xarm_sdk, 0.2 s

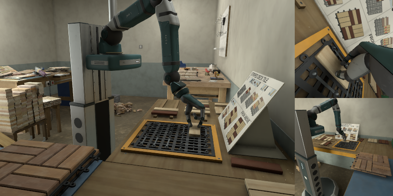R 557 -69 44, 9 -30 -95, 97 25 1, 10, tips 15 29 124, 16 64 126, 6 44 74. Base. Camera 803 -958 366, -47 86 -22, 88 48 0
arm.set_servo_cartesian([557.1, -68.6, 43.5, 179.5, 18.1, 104.5])
arm.set_gripper_position(85)
arm.move_thumb(15.2, 29.3, 124.4)
arm.move_index(15.6, 64.2, 125.7)
arm.move_middle(6.3, 43.7, 73.9)
base.move(0.0, 0.0, 0.0)

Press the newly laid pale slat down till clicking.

arm.set_servo_cartesian([557.1, -68.5, 36.5, 179.6, 18.0, 104.6])
arm.set_gripper_position(79)
arm.move_thumb(15.3, 29.4, 124.4)
arm.move_middle(6.2, 43.6, 74.0)
